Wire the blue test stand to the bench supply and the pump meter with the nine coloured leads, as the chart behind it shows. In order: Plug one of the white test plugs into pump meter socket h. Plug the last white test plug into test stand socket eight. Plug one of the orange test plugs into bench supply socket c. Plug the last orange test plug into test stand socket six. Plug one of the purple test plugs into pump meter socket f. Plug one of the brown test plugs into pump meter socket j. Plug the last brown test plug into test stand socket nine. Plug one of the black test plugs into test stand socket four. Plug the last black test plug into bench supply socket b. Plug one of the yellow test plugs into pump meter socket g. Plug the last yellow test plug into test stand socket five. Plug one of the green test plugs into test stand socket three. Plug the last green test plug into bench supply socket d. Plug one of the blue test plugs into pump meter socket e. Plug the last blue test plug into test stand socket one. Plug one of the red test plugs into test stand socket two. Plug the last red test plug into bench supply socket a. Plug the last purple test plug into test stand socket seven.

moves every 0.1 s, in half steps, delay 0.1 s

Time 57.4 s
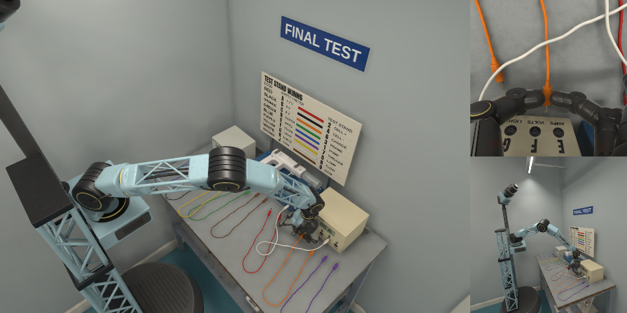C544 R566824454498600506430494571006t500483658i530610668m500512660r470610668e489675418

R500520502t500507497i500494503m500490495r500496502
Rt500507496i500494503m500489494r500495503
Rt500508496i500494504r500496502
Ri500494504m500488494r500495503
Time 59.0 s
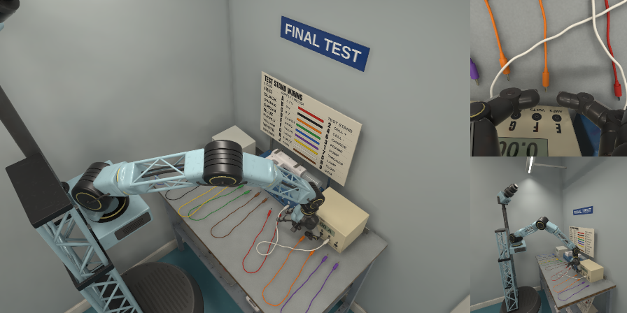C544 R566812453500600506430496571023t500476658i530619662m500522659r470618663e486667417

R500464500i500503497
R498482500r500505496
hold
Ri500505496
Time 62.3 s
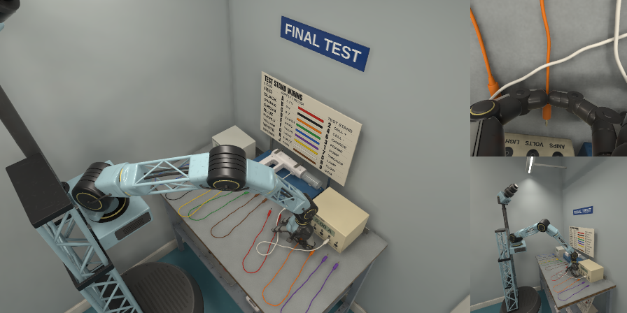C544 R562829449502600503427499568000t500487658i530620661m500508661r470619662e489673418

Rt500505497r500492506
Ri500492506m500491495r500492505
Rt500506496i500492506m500490494r500492505
Ri500492506m500489494r500492505
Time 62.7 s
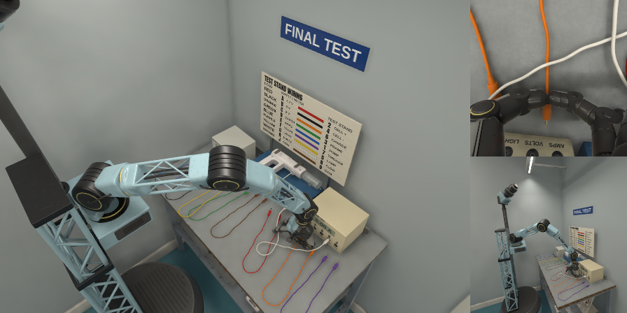C544 R562828449501600503427499568000t500487658i530616664m500508660r470611667e489673418

R500502500498500498500t500507496i500492505m500489493r500492505
hold
R502494498t500508495i500492505m500487492r500492505
R502478498i500492505r500492505
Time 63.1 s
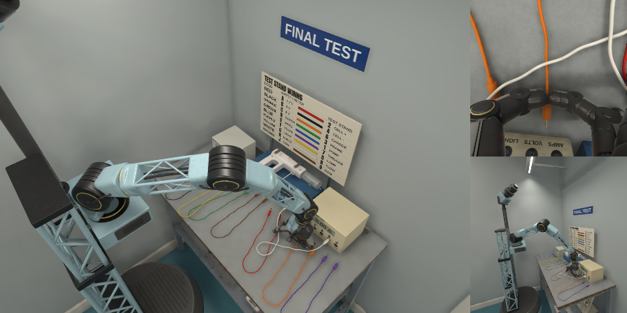C544 R562828450501600503427498568000t500487658i530613666m500508660r470608669e489673418

R502446498i500492505r500492505
R500408500500502498500i500492505r500494503
R500390494504506496500i500492505
R499394482506512494500i500492504r500497501
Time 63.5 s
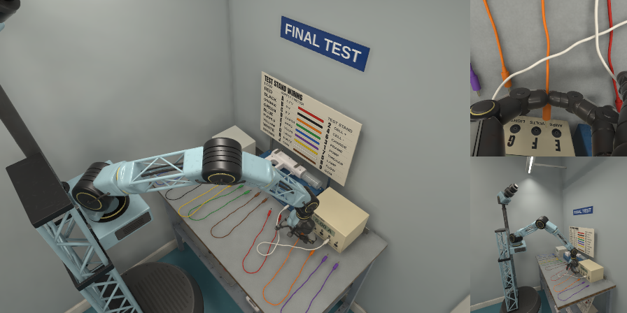C544 R562815449503600503428500569000t500487658i530603672m500508660r470599675e486665417

R497418470508520492500i500495502r500497501
R497444464512526488500
R495444460512530486500i500498501r500498501
R497414460512528486500
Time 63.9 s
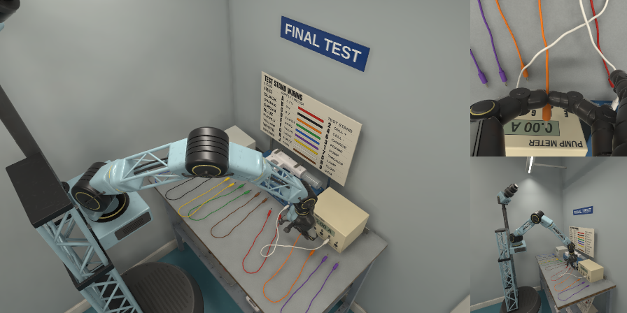C544 R562799443511599508439500579000t500487658i530596675m500508660r470595676e477651412

R497374468510524488500
R495350472508520490500
R497340476506518492500
R499336480504516492500
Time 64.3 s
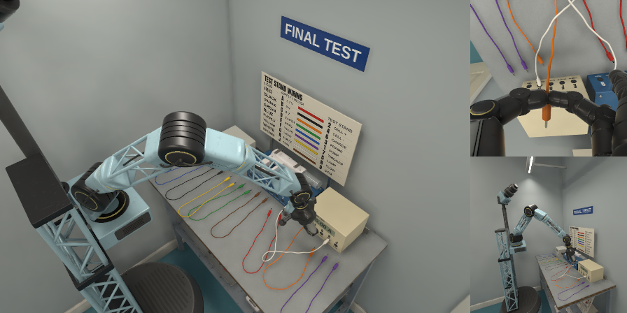C544 R561773437522597512454500589000t500487658i530595676m500508660r470595676e463633406

R499336482504514492500
R499334482504512494500
R500334484504512494500
R500334488502510496500
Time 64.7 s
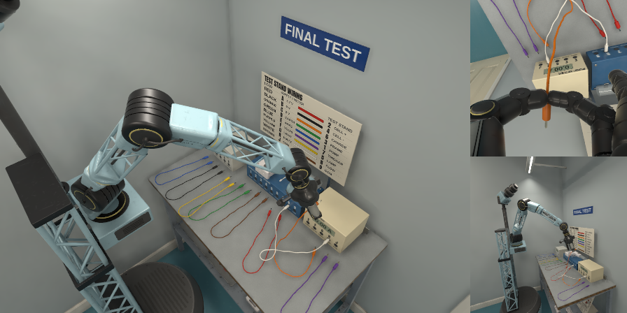C544 R561739433529595511463500593000t500487658i530595676m500508660r470595676e445616407

R500334492502508496500
R500334494
R500340494500502500500
R502350498500502500500
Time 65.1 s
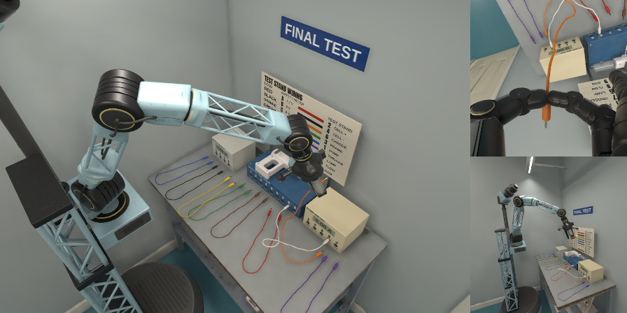C544 R561705431533594511468500595000t500487658i530595676m500508660r470595676e430606411

R502366500e476486509
R502384500
R502398498
R502402502
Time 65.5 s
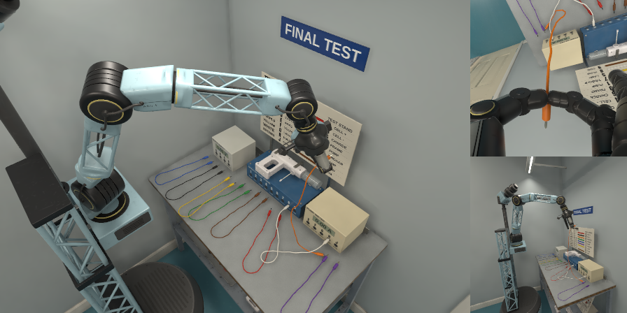C544 R561679430533594511469500595000t500487658i530595676m500508660r470595676e423602413

R500402502
R500402500
R502404498
R502404500
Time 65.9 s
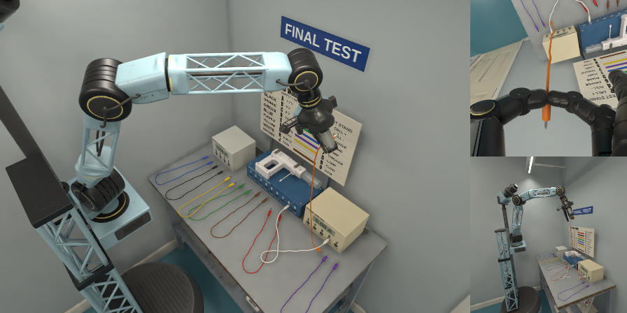C544 R561658431533594511468500595000t500487658i530595676m500508660r470595676e422601415

R502398500
R500390502
R500390502
R500400502
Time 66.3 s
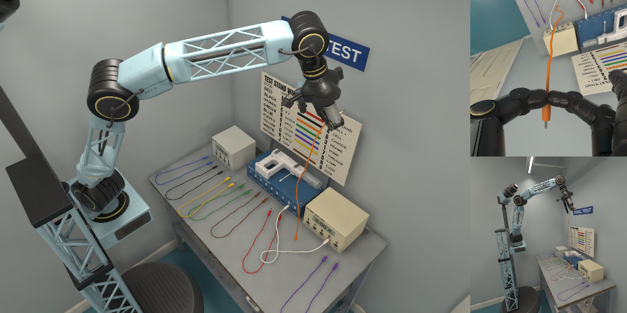C544 R561637431533594511468500595000t500487658i530595676m500508660r470595676e426602417

R502424500
R502450500
R502474500
R500490500
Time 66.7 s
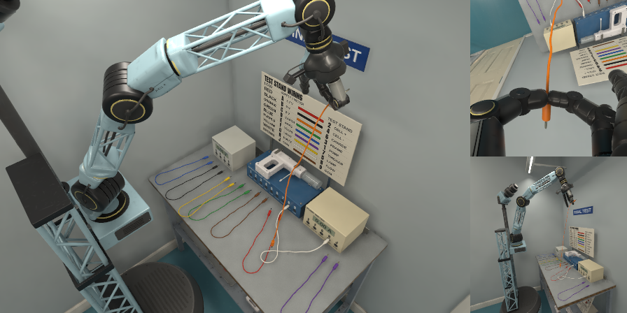C544 R561622431533594511468500595000t500487658i530595676m500508660r470595676e432605418

hold
hold
hold
hold
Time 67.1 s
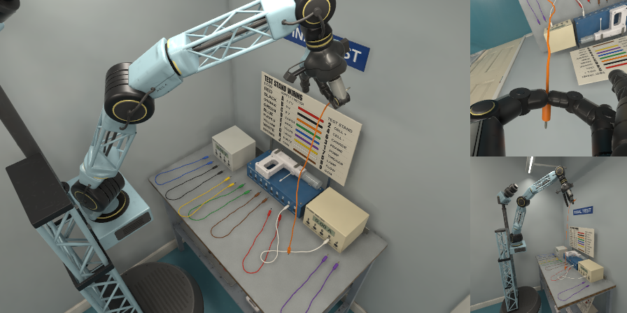C544 R561622431533594511468500595000t500487658i530595676m500508660r470595676e433606419

hold
hold
hold
hold
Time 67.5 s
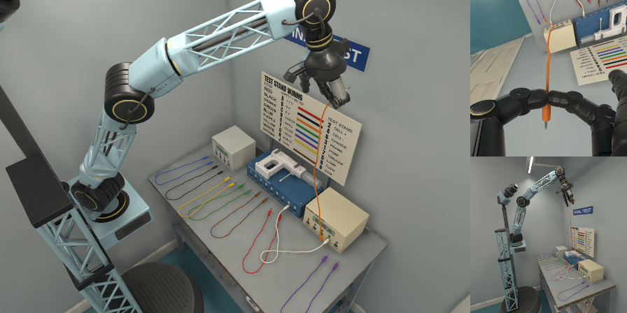C544 R561622431533594511469500595000t500487658i530595676m500508660r470595676e433606419

hold
hold
hold
hold
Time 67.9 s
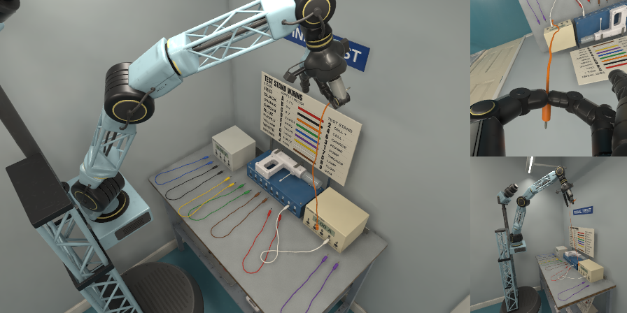C544 R561622431533594511469500595000t500487658i530595676m500508660r470595676e433606419

hold
hold
hold
hold
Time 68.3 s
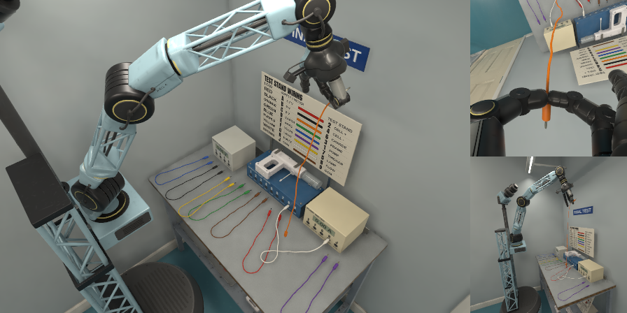C544 R561622431533594511469500595000t500487658i530595676m500508660r470595676e433606419

hold
hold
hold
hold
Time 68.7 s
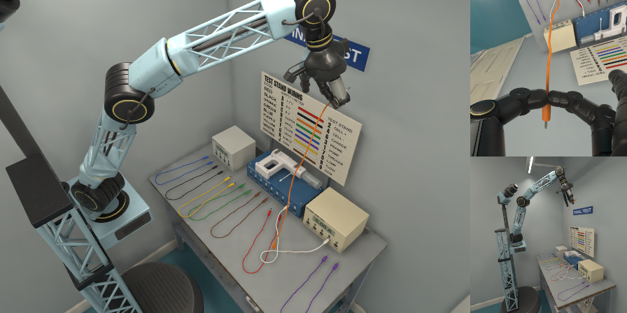C544 R561622431533594511469500595000t500487658i530595676m500508660r470595676e433606419

hold
hold
hold
hold
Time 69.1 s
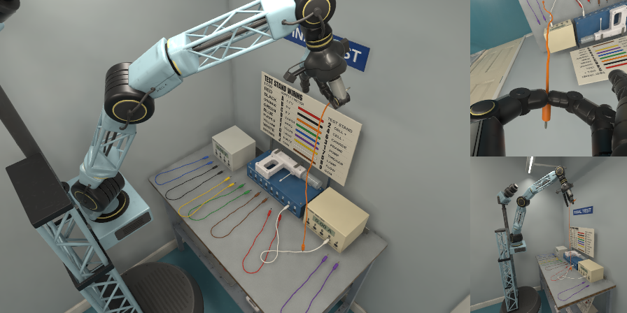C544 R561622431533594511469500595000t500487658i530595676m500508660r470595676e433606419

hold
hold
hold
hold
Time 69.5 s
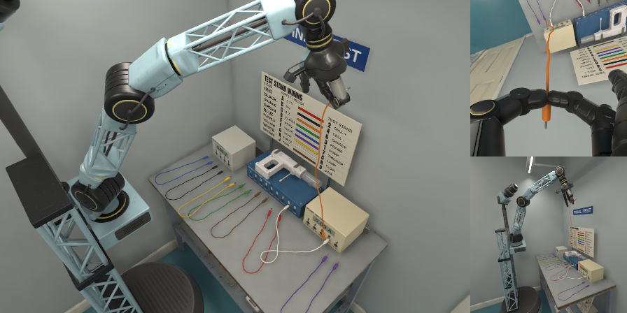C544 R561622431533594511468500595000t500487658i530595676m500508660r470595676e433606419

hold
hold
hold
hold
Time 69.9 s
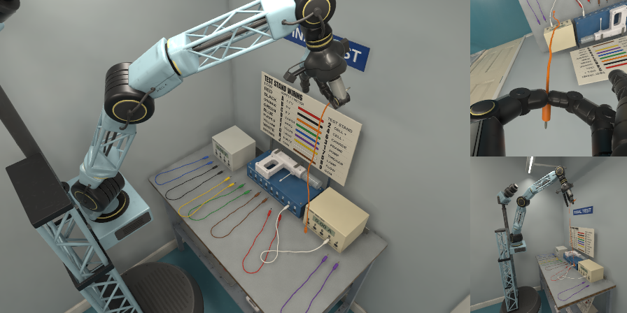C544 R561622431533594511469500595000t500487658i530595676m500508660r470595676e433606419

hold
hold
hold
hold
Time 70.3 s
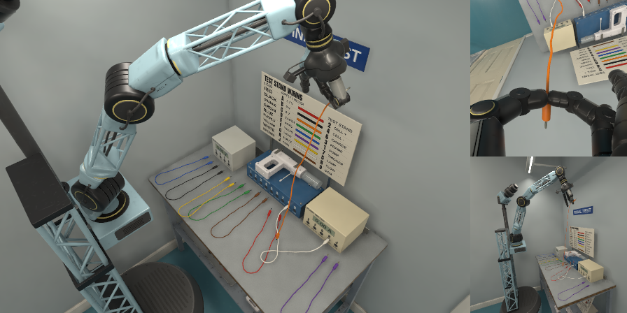C544 R561622431533594511469500595000t500487658i530595676m500508660r470595676e433606419

hold
hold
hold
hold
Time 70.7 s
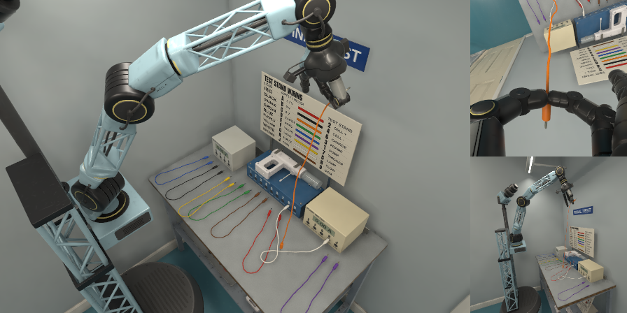C544 R561622431533594511469500595000t500487658i530595676m500508660r470595676e433606419

hold
hold
R492508506498500508500
R484518514495500516500
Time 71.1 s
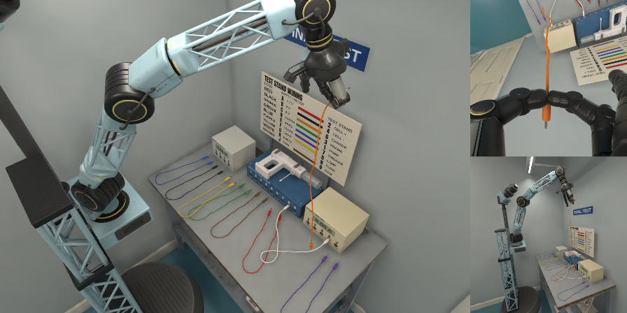C544 R561622431533594511469500595000t500487658i530595676m500508660r470595676e433606419

R477526525493502520500
R465526531493502522500
R451526538493502524500
R443524544493504524500e499496516
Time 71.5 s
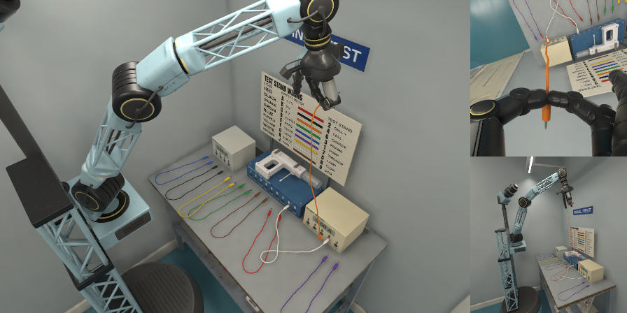C544 R554627436519598506469500595000t500487658i530595676m500508660r470595676e436607422

R442526550493504524500
R441526548493504524500
R439526546495504518500
R439526548498504510500
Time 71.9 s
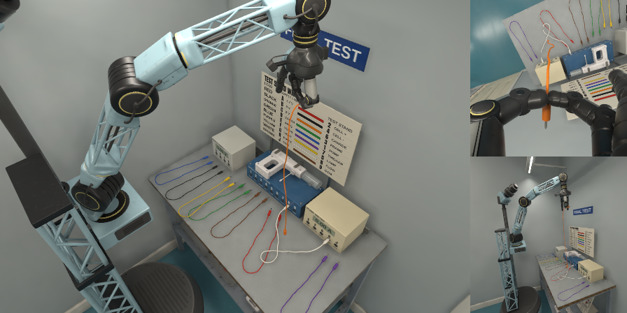C544 R542633445503600500472501596000t500487658i530595676m500508660r470595676e434605425

R435524546500504504500
R435524546
R439526548500502502500
R439526546502504502500
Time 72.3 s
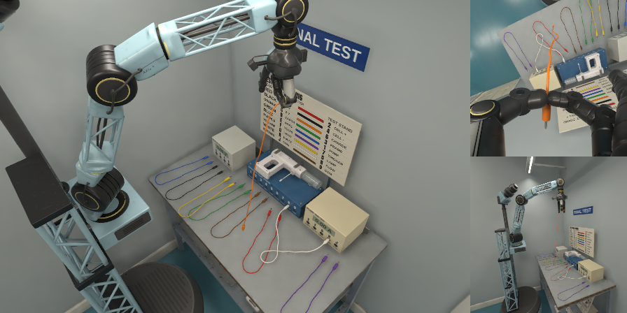C544 R529638455501600499474501597000t500487658i530595676m500508660r470595676e421599428

R437524546502504500500
R437524544500504500500
R445524542
R457526533502502502500
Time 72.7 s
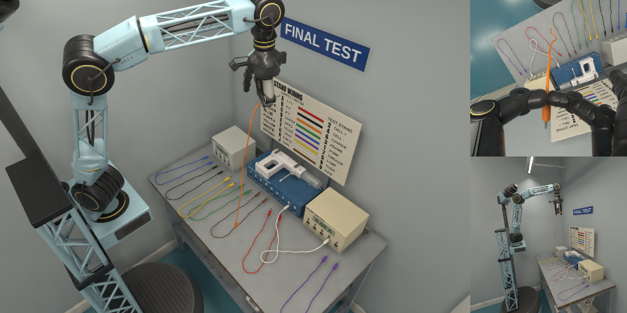C544 R517644464501600499477501597000t500487658i530595676m500508660r470595676e408593432

R469526523502502502500
R477522517
R486514510
hold
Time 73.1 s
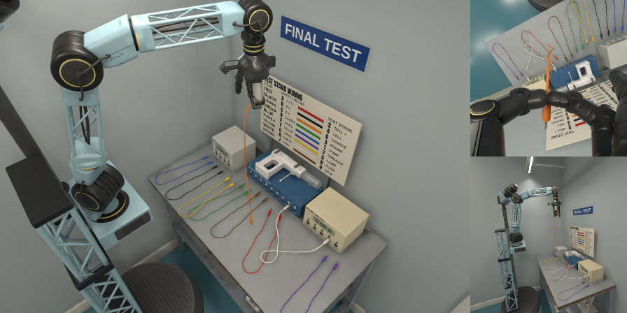C544 R510649469500600500478500598000t500487658i530595676m500508660r470595676e401591435

hold
hold
hold
hold
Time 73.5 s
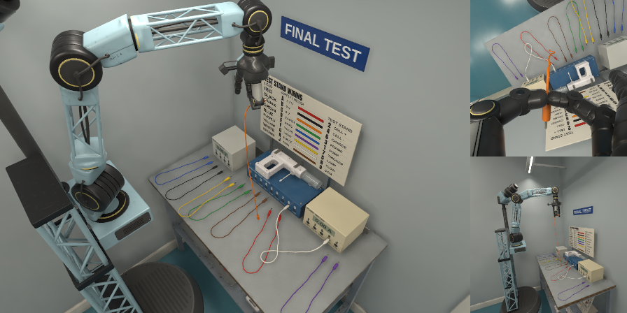C544 R510649469500600500478500598000t500487658i530595676m500508660r470595676e400591435

R486504494
R466512487
R437530478
R417552471500496498500
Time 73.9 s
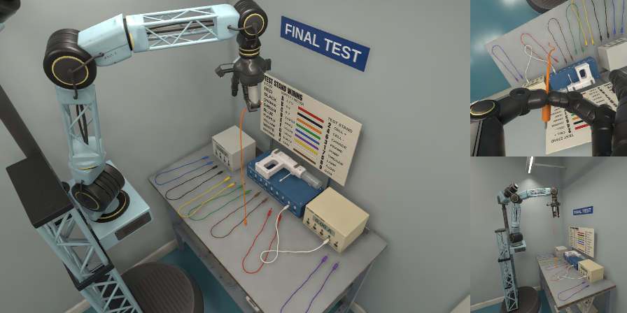C544 R506651467500600500478500598000t500487658i530595676m500508660r470595676e396590436

R415578471500494500500
R423598480500492500500
R434610500500492500500
R437612518500490500500
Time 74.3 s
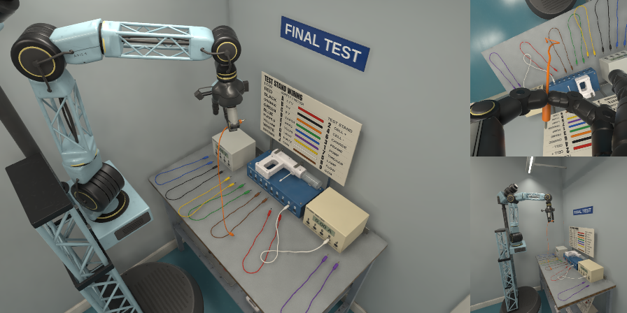C544 R489668462501600500474500596000t500487658i530595676m500508660r470595676e377588442

R439608538500490500500e465500521
R444608550500488500500
R448606558500490500500
R448604562500490500500
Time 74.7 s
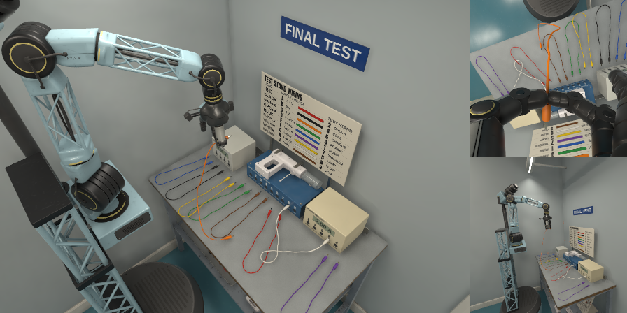C544 R477692470501600500466500594000t500487658i530595676m500508660r470595676e369588446

R446602562500490500500
R446604564502488500500
R448604564502488498500
R448604562502490498500
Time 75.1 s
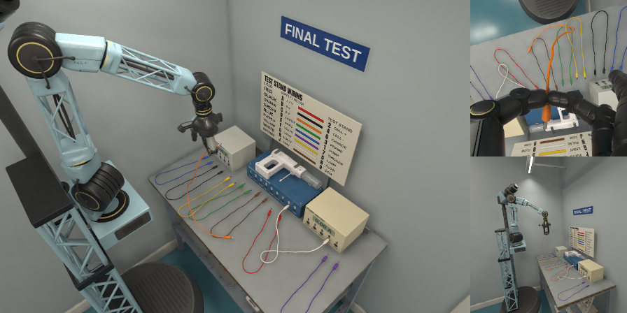C544 R466713483501600500459501591000t500487658i530595676m500508660r470595676e372588445

R448604562502490500500
R448604564502490500500
R452602564502490500500
R454600563502490500500e614518494
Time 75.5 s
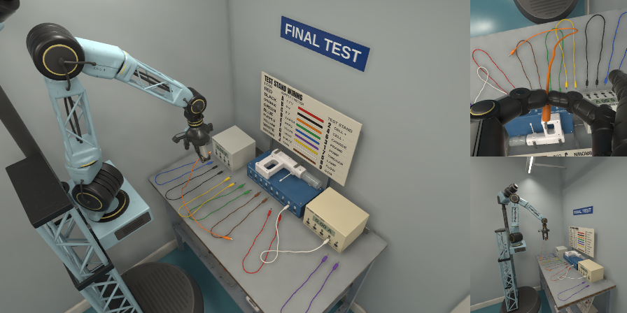C544 R455735496501600499453501588000t500487658i530595676m500508660r470595676e384588443

R464590561502490500500e618526502
R474580557502492500500
R480574557502492500500
R484572557502494500500e595536541
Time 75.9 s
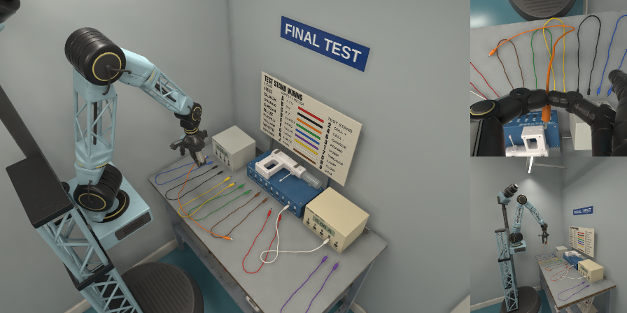C544 R448753508501600499448501585000t500487658i530595676m500508660r470595676e408593445

R490570556502494500500e586538551
R492568554502494498500e572540562
R492570560502494498500e562544574
R494572562502496498500
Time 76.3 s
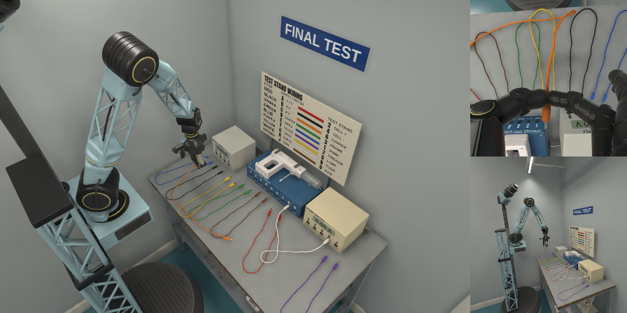C544 R446768519501600500444501583000t500487658i530595676m500507660r470595676e426602455

R496578566502494500500
R498584572502494498500
R500592576502494498500
R506596580502494498500
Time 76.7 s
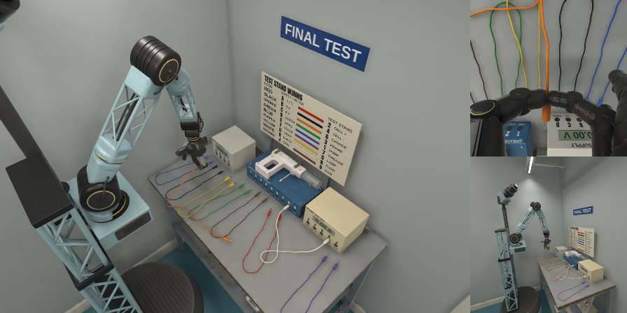C544 R445785534501600501441500581000t500487658i530595676m500507660r470595676e438613474

R515600582
R526600579500496498500
R532596573
R536582561502498498500
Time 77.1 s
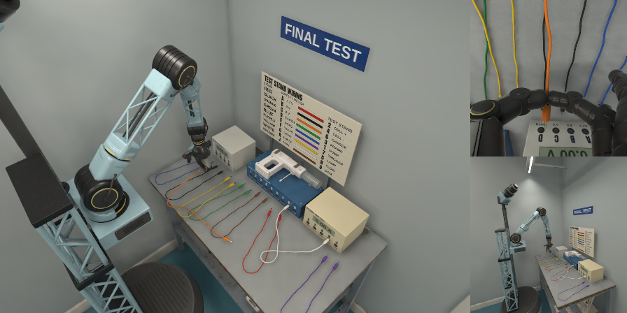C544 R448806550501600500438500579000t500487658i530595676m500507660r470595676e446631496

R533564547
R525542533
R517524519
R508508508
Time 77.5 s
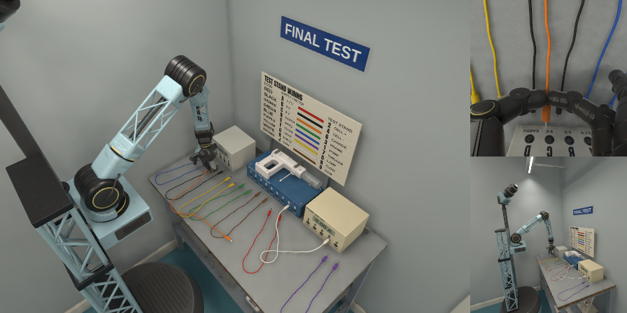C544 R453818559501600500438500578000t500487658i530595676m500507660r470595676e452645506

hold
hold
hold
hold
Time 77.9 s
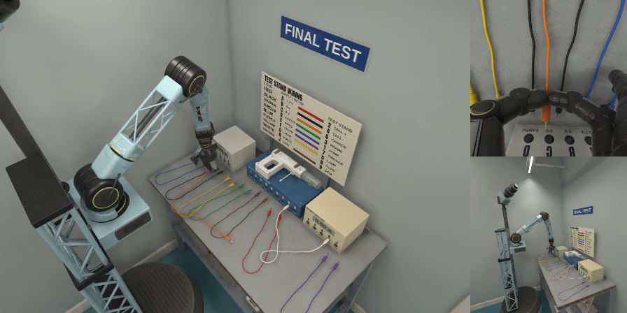C544 R453819560501600501438500578000t500487658i530595676m500507660r470595676e452646507

hold
R500500500
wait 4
R508502510
R519504521
R531512535e526530499
R535516541e528538503
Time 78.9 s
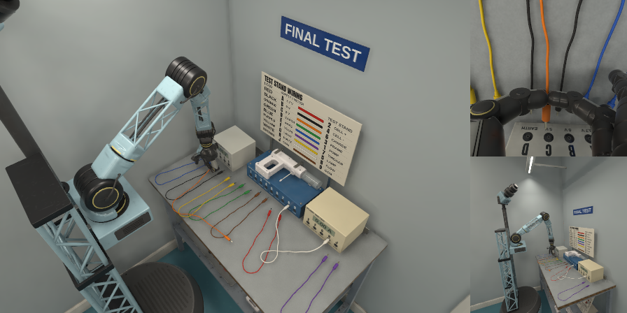C544 R455819562501600501438500578000t500487658i530595676m500507660r470595676e453647507

R527520531e520534505
R514518516
R504512506
hold
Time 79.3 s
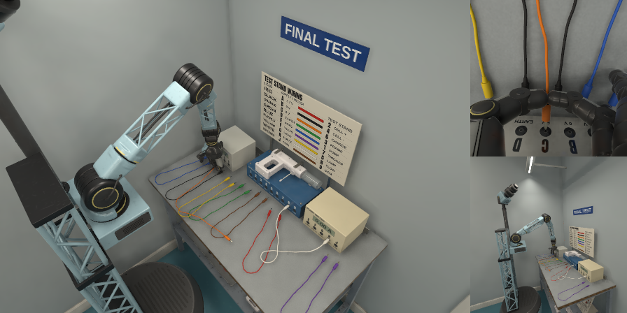C544 R460823568501600501438500578000t500487658i530595676m500507660r470595676e457654508

hold
hold
R502498500500496498500t500507496m500489493
R506498502500494498500m500489494
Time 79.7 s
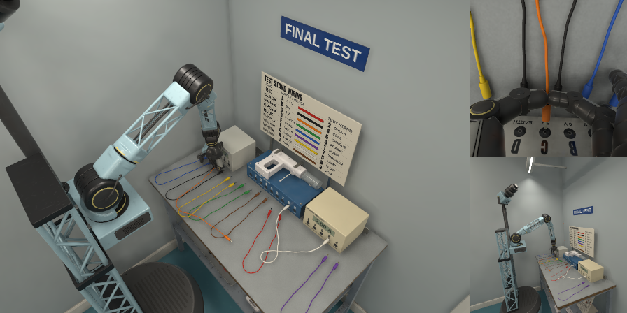C544 R460823568501600501438500578000t500487658i530595676m500507660r470595676e457655508

R510498504502492500500t500506497m500490495
R510502504m500491495
R508504504
R504506506
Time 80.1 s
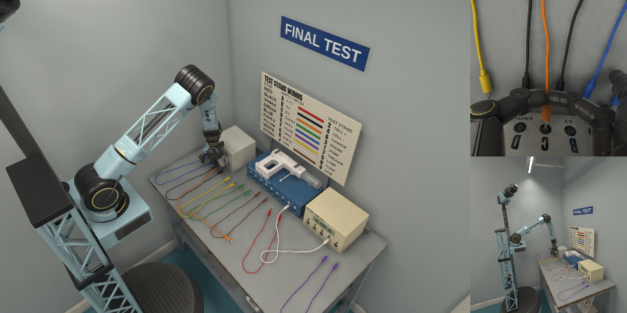C544 R462823569502600502434500576000t500487658i530595676m500507661r470595676e458655507

R506506506
R506504504
R504500504
R502494504
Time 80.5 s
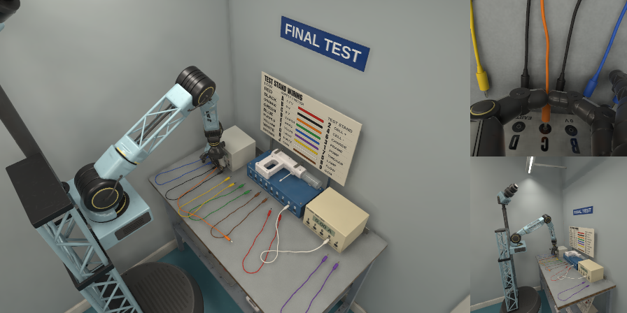C544 R463824570502600502434500576000t500487658i530595676m500507661r470595676e459657508

R502490504
R504486504
R504486504
R504486504
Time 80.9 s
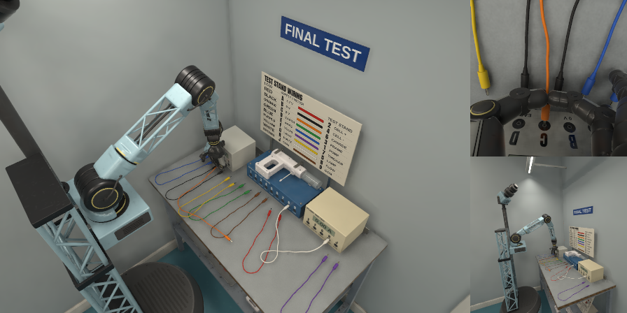C544 R463823570502600502434500576000t500487658i530595676m500507661r470595676e459656507

R504488504
R504492504
hold
hold
